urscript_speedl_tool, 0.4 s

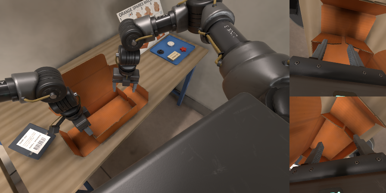R -102 542 425, -20 98 0, 97 20 10, 82. L -262 597 248, 5 100 -6, -68 8 73, 55. Base. Camera 681, 0 82 58, 100 0 0

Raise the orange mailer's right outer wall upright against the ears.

speedl(in_tool([0.074, 0.104, -0.028, 0.11, 0.20, -1.22]), a=5) # right
rq_move(83) # right
speedl(in_tool([0.000, 0.000, 0.000, 0.00, 0.00, 0.00]), a=5) # left
rq_move(122) # left
set_base([0.000, 0.000, 0.000])
